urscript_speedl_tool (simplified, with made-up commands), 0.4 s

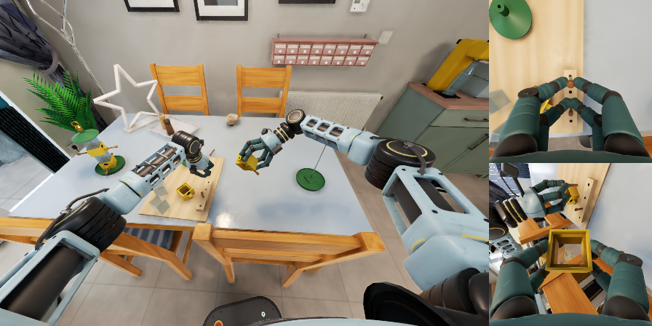R 19 439 436, -76 57 -31, 57 82 10, 51, tips 19 -35 131, 19 32 130, -19 32 130, -19 -35 131. L -181 548 475, 4 96 28, 99 0 -15, 5, tips 18 11 130, 19 -11 131, -19 -5 131, -19 6 131. Base. Head -11 46. Camera 681, 0 72 69, 100 0 0

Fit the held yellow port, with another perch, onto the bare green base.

right: speedl(in_tool([0.000, 0.000, 0.000, 0.00, 0.00, 0.00]), a=5)
right: rq_move(173)
right: set_thumb([0.000, 0.000, 0.000])
right: set_index([0.000, 0.000, 0.000])
right: set_middle([0.000, 0.000, 0.000])
right: set_ring([0.000, 0.000, 0.000])
left: speedl(in_tool([0.000, 0.000, 0.000, 0.00, 0.00, 0.00]), a=5)
left: rq_move(255)
left: set_thumb([0.000, 0.000, 0.000])
left: set_index([0.000, 0.000, 0.000])
left: set_middle([0.000, 0.000, 0.000])
left: set_ring([0.000, 0.000, 0.000])
set_base([0.000, 0.000, 0.000])
set_head([0.00, 0.00])
